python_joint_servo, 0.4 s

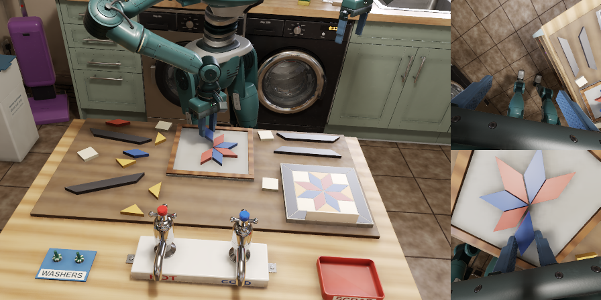R joints 41 80 -83 128 -125 64 57, 263 -318 862, 0 0 -100, -2 -100 0, 30. L joints 97 42 -89 111 97 -94 69, 416 148 1110, 0 0 -100, 0 -100 0, 110. Torso joints 490. Base. Camera 981 -984 1546, -54 57 -61, 69 72 5
right.servo_j([0.714, 1.390, -1.448, 2.237, -2.174, 1.120, 1.001])
right.gripper.move(0.030)
left.servo_j([1.701, 0.732, -1.554, 1.937, 1.698, -1.633, 1.210])
left.gripper.move(0.110)
torso.move(0.490)
base.move(0.000, 0.000, 0.000)

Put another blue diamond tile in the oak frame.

right.servo_j([0.699, 1.356, -1.457, 2.190, -2.191, 1.108, 0.987])
right.gripper.move(0.026)
